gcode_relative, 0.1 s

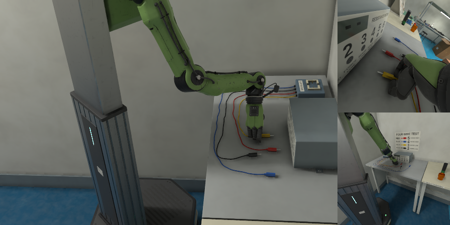R 315 -456 -5, 10 -4 -99, -78 -62 -5, 7, tips 17 31 106, 18 62 107, 6 44 74, -10 40 66. Base. Camera -705 -1388 1061, 46 69 -56, 79 -60 -9

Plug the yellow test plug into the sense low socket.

G91 G1 X0.3 Y1.2 Z-0.3 A0.0 B0.0 C0.0 S1.1
M100 (index) 0.0 -1.0 0.0
